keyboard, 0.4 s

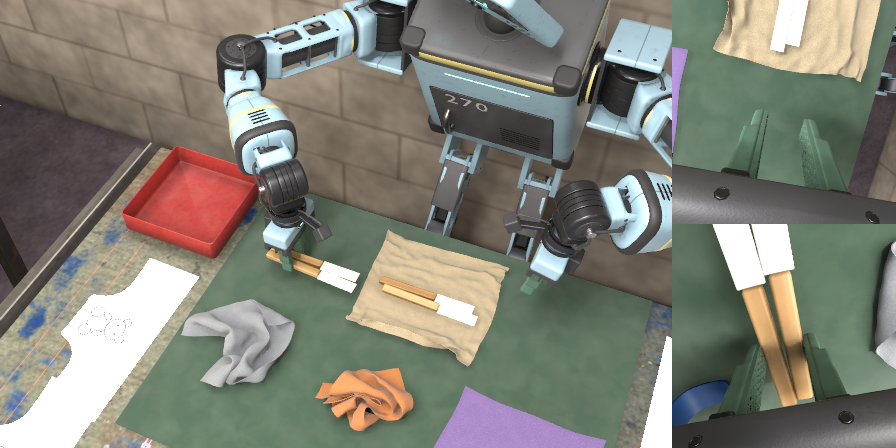R -124 1246 1002, 1 100 1, -45 1 -89, 34. L 297 1143 859, -21 97 12, 44 -2 90, 30. Base. Camera 2158, -3 75 66, 100 3 0

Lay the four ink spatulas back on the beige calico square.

R> d66 r10 s13 x5
